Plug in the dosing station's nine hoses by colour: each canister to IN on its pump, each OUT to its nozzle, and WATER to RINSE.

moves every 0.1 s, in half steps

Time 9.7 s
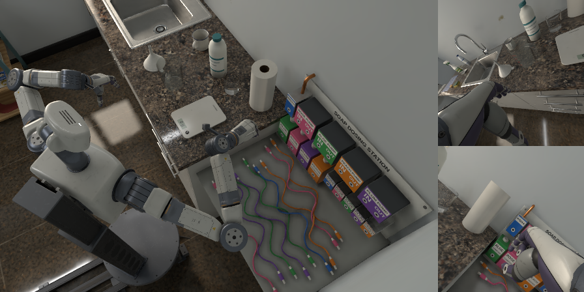C560 R520787427537588530566452559015t515525624i515568626m506543574r490540566l478539560e500785320 L367777473500600500454500411096t515512623i521394624m504394625r487393622l472396602e282758476

R522538487510508519500
R541566491515514532500
R554580500518518537500e472568499
R563594519521520543500e475564516
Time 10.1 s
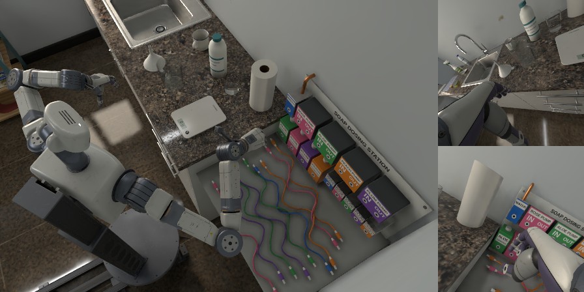C560 R528801426520591538581463546015t515525624i515568626m506543574r490540566l478539560e495796319 L367777473500600500454500411096t515512623i521394624m504394625r487393622l472396602e282758476

R567596536521522546500
R566594549522522547500
R563590556521522546500
R554586559521520543500
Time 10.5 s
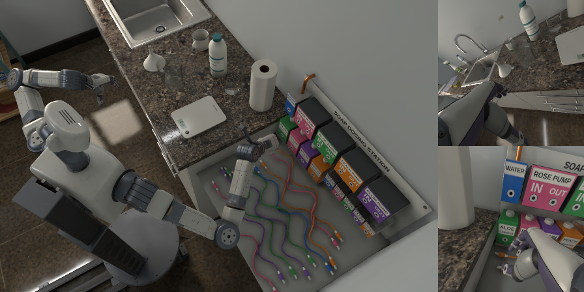C560 R541820436497586550595487529015t515525624i515568626m506543574r490540566l478539560e492808329 L367777473500600500454500411096t515512623i521394624m504394625r487393622l472396602e282758476

R546580557519518539500
R535574539513512525500
R527566521505508512500
R516538506
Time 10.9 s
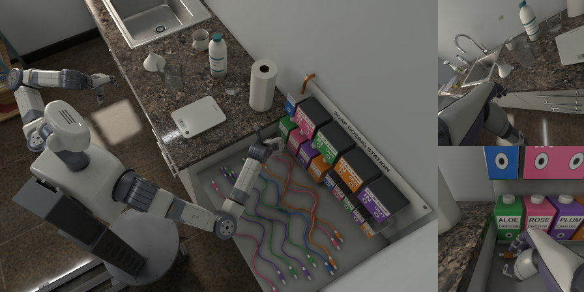C560 R547834443487581557598500521015t515525624i515568626m506543574r490540566l478539560e490816339 L368777473500600500454500411096t515512623i521394624m504394625r487393622l472396602e282758476

R506514503
R500500500501500499500
hold
hold
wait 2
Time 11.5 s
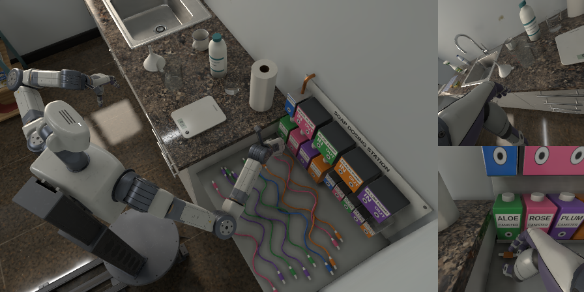C560 R548834443488581558598500521015t515525624i515568626m506543574r490540566l478539560e489816340 L367777473500600500454500411096t515512623i521394624m504394625r487393622l472396602e282758476

R511514502501504501500
R520526505501506501500
R519534506501506501500
R513530506
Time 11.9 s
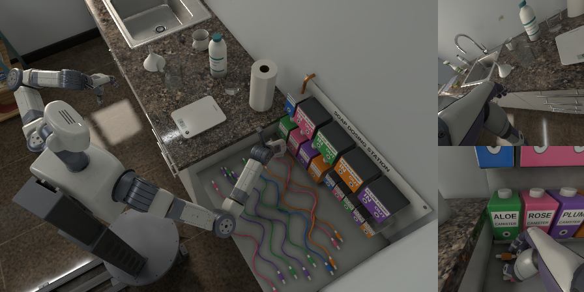C560 R550838444489580558598500518015t515525624i515568626m506543574r490540566l478539560e488818342 L367777473500600500454500411096t515512623i521394624m504394625r487393622l472396602e282758476

R506522503
R503510500501498499500
R500504497500488500500
R498504496499478499500
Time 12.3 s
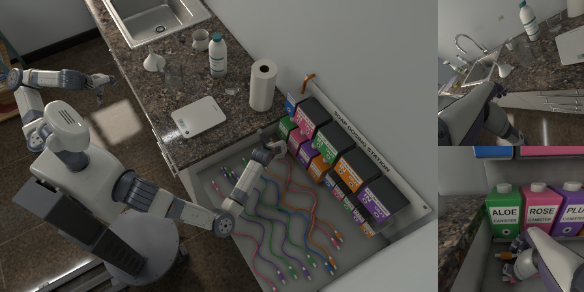C560 R551841444487580559598500521015t516526624i515569626m506543574r490540566l478539560e488818342 L367777473500600500454500411096t515512623i521394624m504394625r487393622l472396602e282758476

R496504496499474499500t499499500
R496504496500472500500
R496504496499472501500
R496502496499472501500i499499499
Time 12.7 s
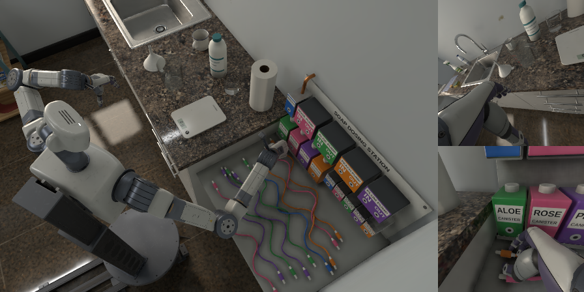C560 R550841443477580555592500539015t516526624i515569626m506543574r490540566l478539560e491814340 L367777473500600500454500411096t515512623i521394624m504394625r487393622l472396602e282758476

R497504497500482500500t498499500
hold
Rt498498500i500499500
Rt499504499i501496499
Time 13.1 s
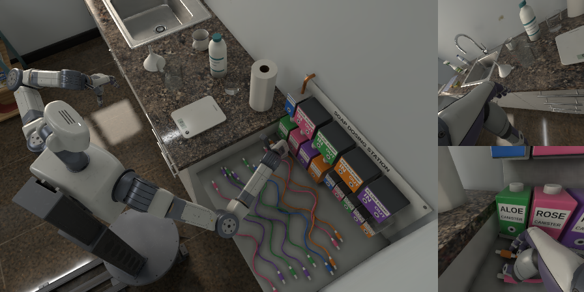C560 R550841443473580553589500546014t516526624i515568625m506543574r490540566l478539560e492813340 L367777473500600500454500411096t515512623i521394624m504394625r487393622l472396602e282758476

Rt500513497i502488497m500500497r500500497l501501498
Rt501520494i503481494
Rt499496501i499504501m500500501r500500501l501500500
Rt498490502i498509502r500500502
